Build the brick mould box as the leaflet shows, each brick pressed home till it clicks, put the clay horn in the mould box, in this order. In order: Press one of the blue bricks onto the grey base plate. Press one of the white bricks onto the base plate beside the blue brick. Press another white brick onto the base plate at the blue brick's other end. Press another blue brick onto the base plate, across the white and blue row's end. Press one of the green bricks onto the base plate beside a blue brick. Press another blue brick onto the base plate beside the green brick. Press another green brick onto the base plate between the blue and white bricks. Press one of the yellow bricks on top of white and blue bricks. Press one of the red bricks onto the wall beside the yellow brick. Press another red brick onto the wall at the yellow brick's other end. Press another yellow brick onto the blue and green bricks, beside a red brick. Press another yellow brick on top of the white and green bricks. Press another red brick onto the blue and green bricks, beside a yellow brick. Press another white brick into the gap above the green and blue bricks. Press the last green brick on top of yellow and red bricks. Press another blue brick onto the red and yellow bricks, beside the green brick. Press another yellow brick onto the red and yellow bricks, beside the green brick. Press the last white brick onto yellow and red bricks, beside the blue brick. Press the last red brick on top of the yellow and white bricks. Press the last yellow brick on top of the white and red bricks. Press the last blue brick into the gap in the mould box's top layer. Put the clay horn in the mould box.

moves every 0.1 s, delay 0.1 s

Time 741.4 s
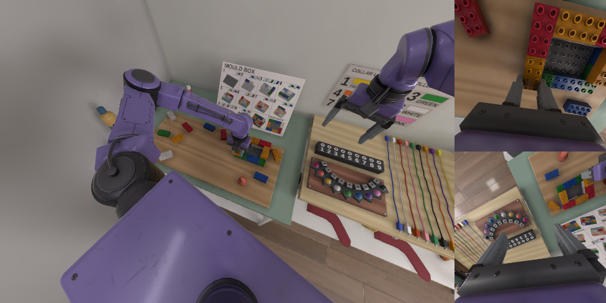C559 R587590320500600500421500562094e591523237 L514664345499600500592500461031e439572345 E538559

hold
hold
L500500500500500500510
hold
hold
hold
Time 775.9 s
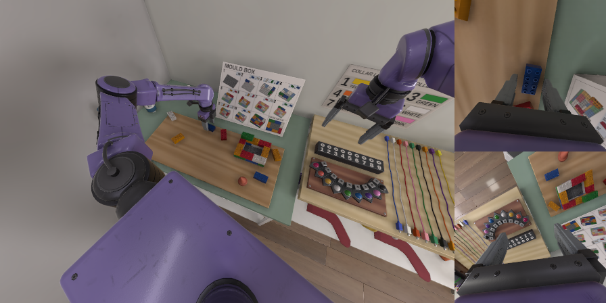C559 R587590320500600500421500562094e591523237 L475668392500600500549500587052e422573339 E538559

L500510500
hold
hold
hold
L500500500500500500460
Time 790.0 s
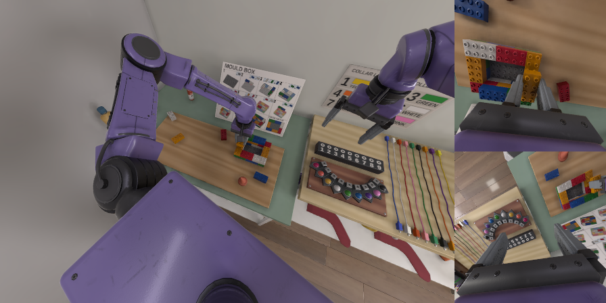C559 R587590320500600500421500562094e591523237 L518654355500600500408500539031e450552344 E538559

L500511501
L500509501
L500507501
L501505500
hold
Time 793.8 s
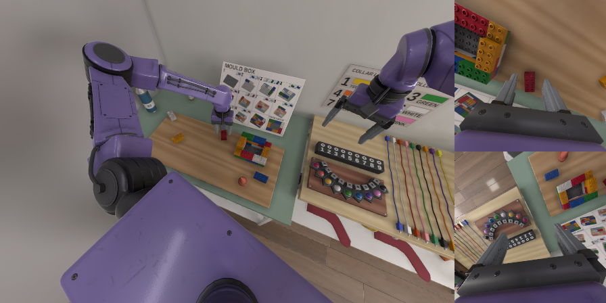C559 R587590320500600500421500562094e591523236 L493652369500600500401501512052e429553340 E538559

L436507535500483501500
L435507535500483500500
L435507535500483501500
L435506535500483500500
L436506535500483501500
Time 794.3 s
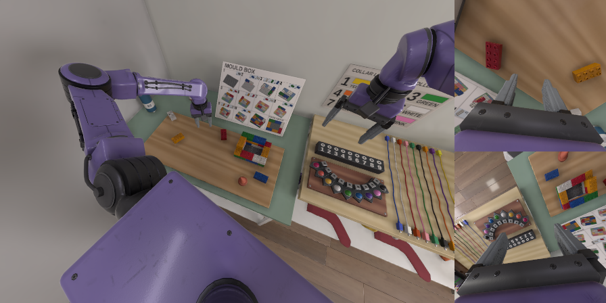C559 R587589320500600500421500562094e591523237 L468654383501600499401501489052e414561333 E538559

L436506535501484501500
L436506535501484501500
L436506535501484501500
L435506535500483501500e502503502
L436507535500484501500
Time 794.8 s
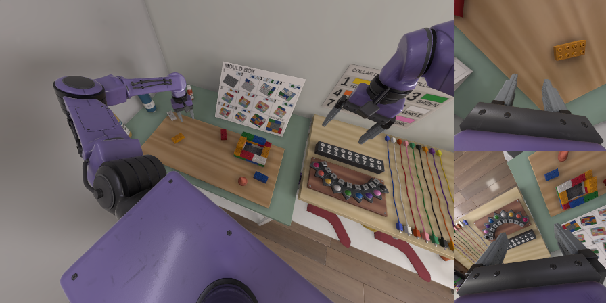C559 R587589320500600500421500562094e591523237 L443657397500600500406500467052e408566329 E538559

L438509534500484500500
L442511532501485500500
L456513525501486500500
L471513517501489501500
L486510510501493501500
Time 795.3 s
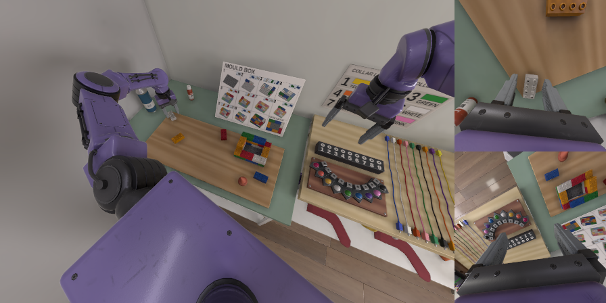C559 R587590320500600500421500562094e591523236 L421661409501600499415500448052e414567334 E538559

L494506505501496501500
hold
hold
hold
L501508500
L501516501500501500500
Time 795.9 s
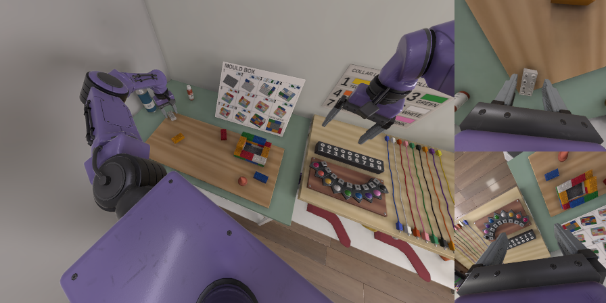C559 R587590320500600500421500562094e591523237 L418663411500600500417500444052e417568337 E538559

L501520501
L501519500
L500514500
L501509500
L500505500
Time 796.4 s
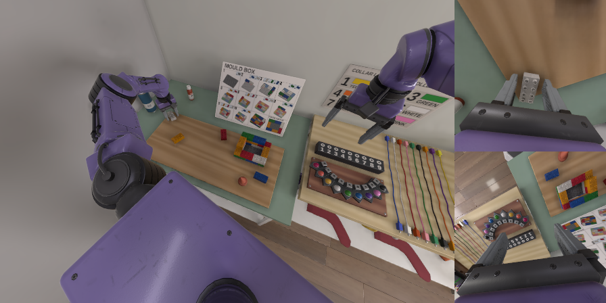C559 R587590320500600500421500562094e591523236 L419669411500600500417500444052e421571339 E538559

hold
hold
L500500500500500500460
L500500500500500500460
L500500499500500500460
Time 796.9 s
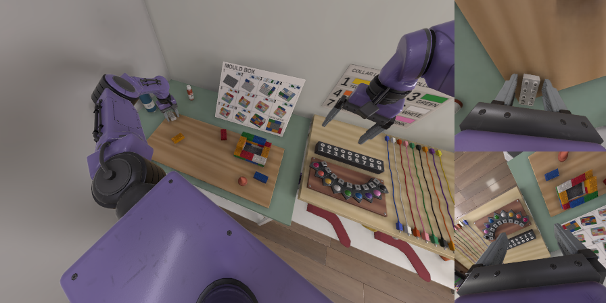C559 R587590320500600500421500562094e591523237 L419671411500600500417500444042e422572339 E538559

hold
L500499499
L500494500
L501488500500501500500
L507476497500504500500
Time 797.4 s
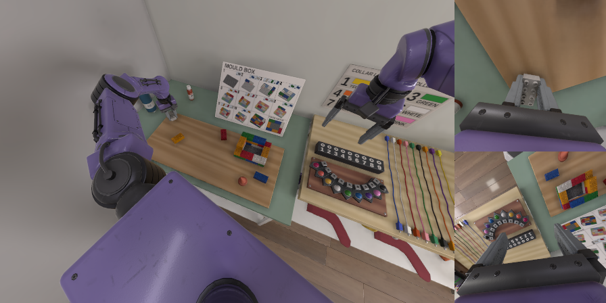C559 R587590320500600500421500562094e591523237 L419671411500600500417500444031e421572339 E538559

L515467492500508500500e475483484
L532466484500511500500
L547471477500513500500
L559480472500513500500
L565487469500513500500
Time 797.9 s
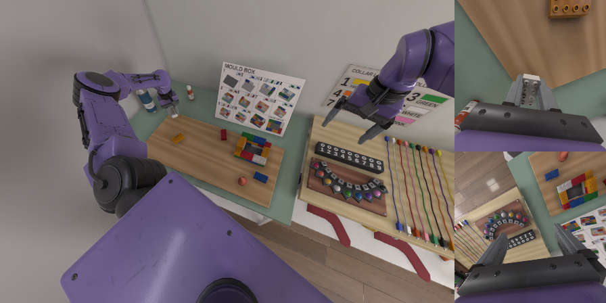C559 R587590320500600500421500562094e591523237 L426660407500600500412500453031e413566334 E538559

L568491468499513500500
L568493468499514500500
L568493467499514500500e510489506
L567493467500513499500
L567493467500513499500
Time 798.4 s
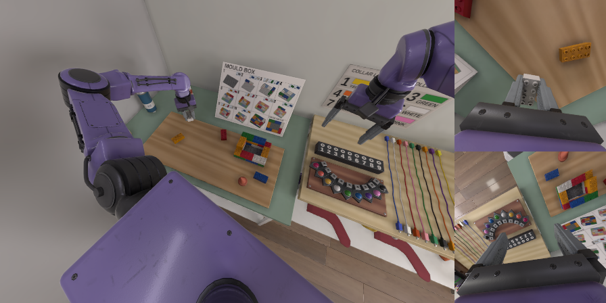C559 R587590320500600500421500562094e591523237 L452656395499600500405499470031e412563332 E538559

L567493467500513499500
L567493467499513500500e531480515
L568494467499513500500
L568494467499513500500
L568494467500514499500
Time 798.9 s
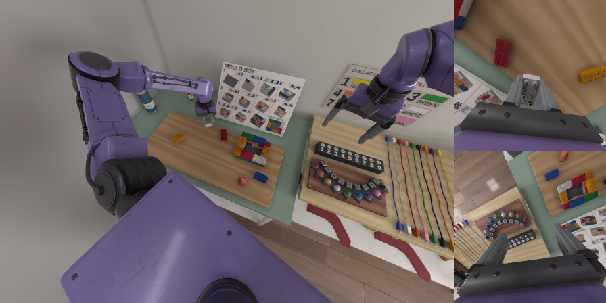C559 R587590320500600500421500562094e591523237 L478653382499600500401499487031e422556337 E538559

L568494467500514499500e545486513
L567493468500513499500e547489511
L567493467499513499500e550490509
L567493468499513499500e552492507
L568493467500513499500e554495505
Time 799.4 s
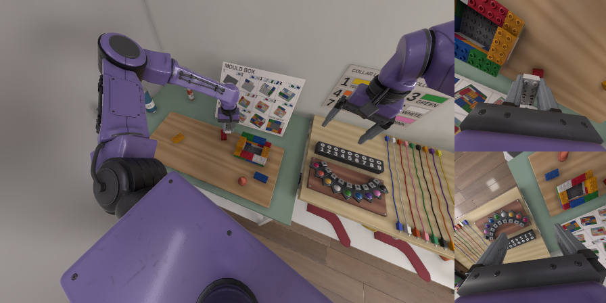C559 R587590320500600500421500562094e591523237 L505651370499600500400499505031e440550343 E538559

L568493467500513500500e555497502
L568494467500513500500e556499499
L567494468500513500500e556500496
L566498469500513499500e555505494
L562503470500513499500e552510493
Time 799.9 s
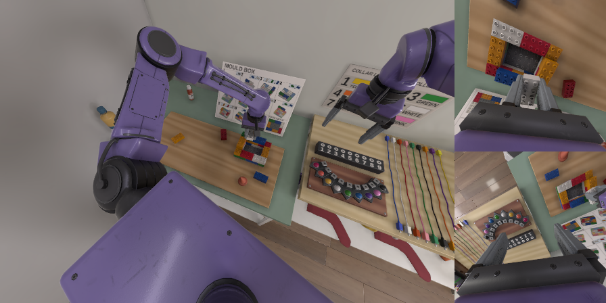C559 R587590320500600500421500562094e591523237 L531648357499600500403499523031e462548343 E538559

L548511476500512499500
L533516484500511499500
L517514492
hold
hold
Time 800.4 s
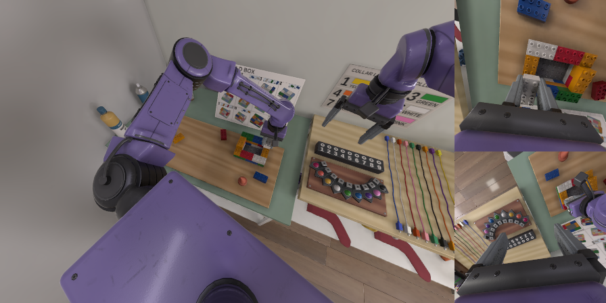C559 R587590320500600500421500562094e591523237 L549652348499600500407500538031e478553341 E538559

hold
L500500500
hold
L500503500
L500509500
L500514501
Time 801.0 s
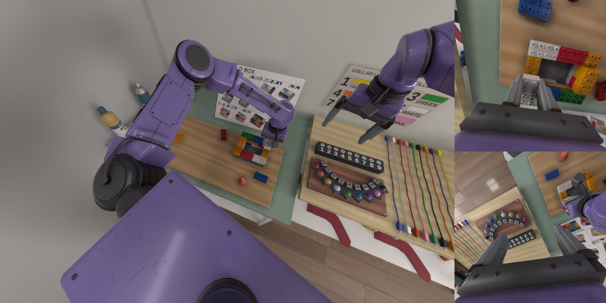C559 R587590320500600500421500562094e591523237 L550653348500600500408500539031e479553341 E538559

L500516501
L499514501
L499511500
L499508500
hold
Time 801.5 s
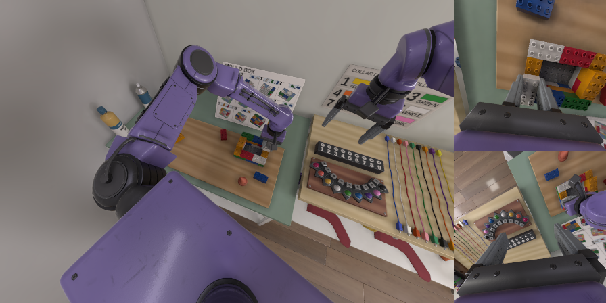C559 R587590320500600500421500562094e591523237 L550658348500600500408500539031e480556341 E538559

hold
hold
hold
L500509500499500501500
L500515500498500501500
L500518500497500501500
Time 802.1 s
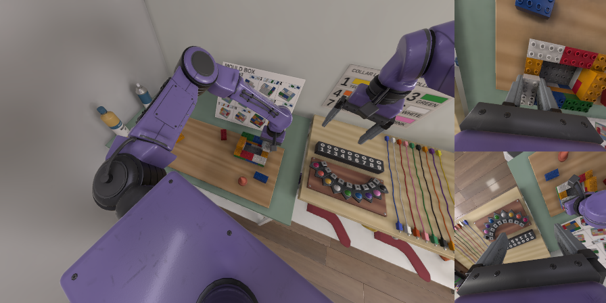C559 R587590320500600500421500562094e591523237 L550659348500600500408500539031e481556341 E538559

L499521500
hold
L499517500
L499510500499500501500e497507502
L499502500500500500500e497499501
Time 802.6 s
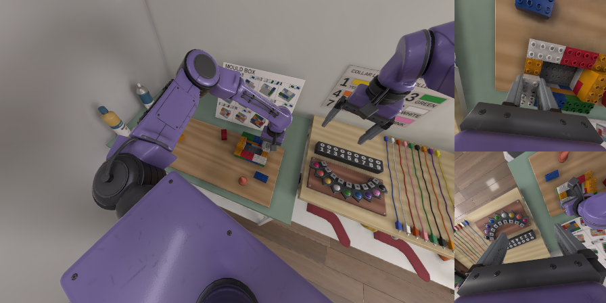C559 R587589320500600500421500562094e592523238 L551660350500600499408500539031e483558342 E538559

L499500500e497498501
Le499497500
hold
hold
hold
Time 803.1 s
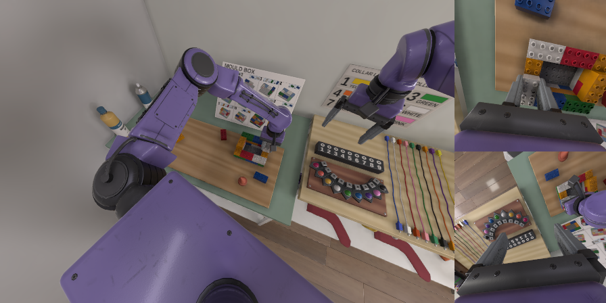C559 R587590320500600500421500562094e591523237 L550660348500600499408500539031e481557341 E538559

hold
L500500500501500500510
hold
hold
hold
L500494500
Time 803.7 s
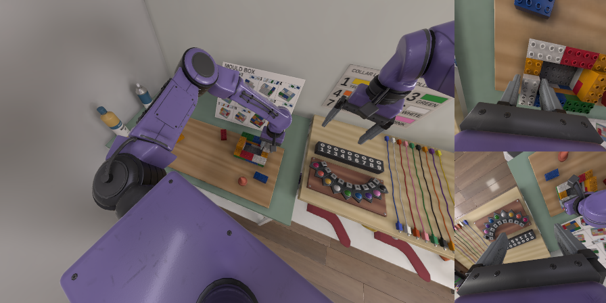C559 R587590320500600500421500562094e591523237 L550660348500600500408500539041e481557341 E538559

L500484500
L492475504500497500500
L477472513500492500500e472481504
L460477521500488500511e459483507
L447487528499487500500e450489509
